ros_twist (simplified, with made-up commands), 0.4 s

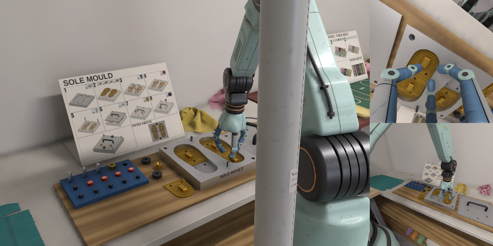R 421 -183 73, 3 -2 -100, 1 100 -2, 35, tips 0 -30 146, 20 11 146, -20 11 146. Base. Camera -297 527 657, 73 -53 -44, -58 -82 3

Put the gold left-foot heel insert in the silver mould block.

twist: {linear: {x: -0.020, y: 0.187, z: 0.034}, angular: {x: 0.03, y: 0.01, z: 0.00}}
gripper: {position: 0.042}
thumb: {thumb_x: 0.000, thumb_y: 0.002, thumb_z: 0.001}
index: {index_x: 0.003, index_y: 0.000, index_z: 0.000}
middle: {middle_x: 0.000, middle_y: 0.000, middle_z: 0.000}
cmd_vel: {linear: {x: 0.000, y: 0.000}, angular: {z: 0.000}}
